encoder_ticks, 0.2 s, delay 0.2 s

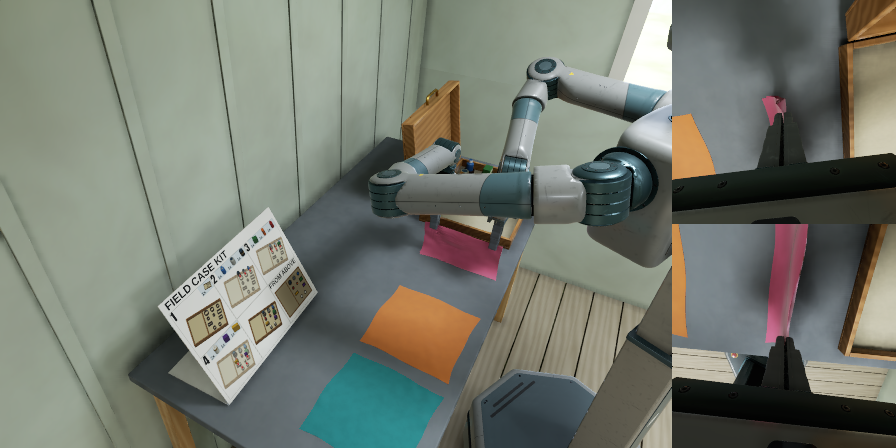R joints 93 -2 -118 118 -102 64 -79, 369 77 101, 0 0 -100, 37 -93 0, 2. L joints 74 35 -91 108 74 -84 96, 548 148 101, -1 0 -100, 37 -93 -1, 2. Torso joints 795. Base. Camera -271 1130 1045, 64 -47 -61, -59 -81 0
3105,2022,702,3393,887,2777,1150,2,2887,2447,1008,3282,2889,1088,3142,2,795,0,0,2048

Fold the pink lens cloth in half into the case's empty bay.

3084,2062,660,3384,848,2751,1112,4,2863,2394,1001,3211,2865,1108,3130,3,796,0,0,2048
